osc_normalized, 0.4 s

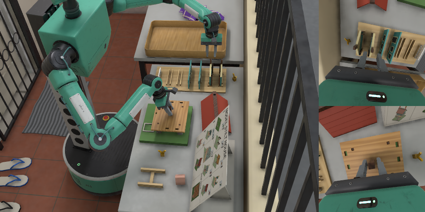R 552 -95 118, 35 7 -94, 19 -98 0, 30. L 660 297 195, 2 -11 -99, -98 -21 0, 30. Base. Camera 1069 -1310 1595, -29 61 -74, 94 34 -8

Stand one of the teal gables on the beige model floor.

[-0.049, -0.005, 0.287, -0.033, 0.000, 0.087, 0.46, 0.004, -0.030, -0.317, 0.015, -0.009, -0.014, 0.45, 0.000, 0.000, 0.000]
